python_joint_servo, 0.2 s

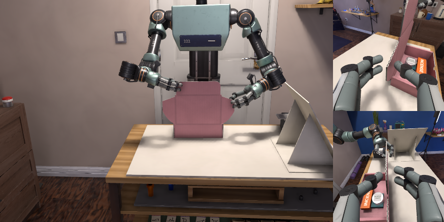R joints 34 5 73 79 -102 13, 564 -54 262, -9 95 -31, 99 10 1, 21, tips 0 -19 145, 12 19 146, -12 19 146. L joints 2 27 101 86 -64 26, 533 182 183, 46 -81 -38, -87 -49 0, 22, tips 0 20 145, 12 -19 146, -12 -19 146. Torso joints 772. Base. Camera 1880 166 592, -93 -20 -32, -20 98 -3
right.servo_j([0.591, 0.087, 1.277, 1.376, -1.777, 0.235])
right.gripper.move(0.021)
right.move_thumb(0.000, -0.019, 0.145)
right.move_index(0.012, 0.019, 0.146)
right.move_middle(-0.012, 0.019, 0.146)
left.servo_j([0.030, 0.474, 1.757, 1.504, -1.113, 0.448])
left.gripper.move(0.022)
left.move_thumb(0.000, 0.020, 0.145)
left.move_index(0.012, -0.019, 0.146)
left.move_middle(-0.012, -0.019, 0.146)
torso.move(0.772)
base.move(0.000, 0.000, 0.000)

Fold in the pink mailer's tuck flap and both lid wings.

right.servo_j([0.591, 0.088, 1.276, 1.376, -1.776, 0.233])
right.gripper.move(0.023)
right.move_thumb(0.000, -0.020, 0.145)
right.move_index(0.012, 0.020, 0.147)
right.move_middle(-0.012, 0.019, 0.147)
left.servo_j([0.030, 0.475, 1.757, 1.504, -1.113, 0.448])
left.gripper.move(0.021)
left.move_thumb(0.000, 0.020, 0.146)
left.move_index(0.012, -0.020, 0.146)
left.move_middle(-0.012, -0.019, 0.147)
